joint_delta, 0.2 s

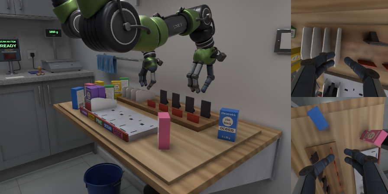R joints -9 11 93 -7 -72 -167, 569 -150 180, -14 1 -99, -99 5 14, 23, tips 0 -21 145, 12 20 147, -12 20 147. L joints 3 25 64 25 -90 87, 619 234 123, 0 26 -97, 0 -97 -26, 23, tips 0 20 145, 12 -19 146, -12 -19 146. Torso joints 837. Base. Camera -26 -626 338, 58 78 -25, 80 -60 0

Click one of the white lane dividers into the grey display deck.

R500496508500498500501t500500500i500500500m500500500 L500495511500497502501t500500500i500500500m500500500 B521498516
